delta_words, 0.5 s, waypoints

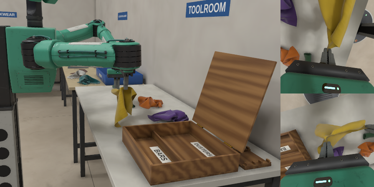R -65 311 1374, -2 99 10, -26 -10 96, 2. L -126 368 1558, 0 100 0, -97 0 -23, 3. Base. Camera 1378, 1 24 97, 100 -4 0

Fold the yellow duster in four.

R right 43 up 32 away 27 tipnear 3 tipright 1 close 2 L right 51 up 64 away 41 tipaway 0 close 3 B500500500
